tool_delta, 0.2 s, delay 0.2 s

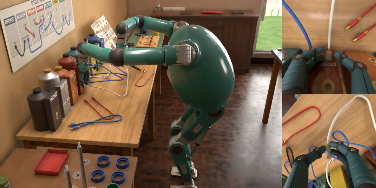R -137 675 1769, -3 100 2, -68 -1 -73, 7, tips 0 -15 145, 12 8 146, -12 10 146. L -369 746 1625, -8 100 1, -14 0 -99, 27, tips 0 23 145, 12 -21 147, -12 -21 146. Base. Camera 821, -1 45 89, 100 2 0

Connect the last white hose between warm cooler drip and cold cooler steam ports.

R500500499500500500493t500525488i500482491m500479490 L543523447500500510499t500500500i500500500m500500500 B500500500
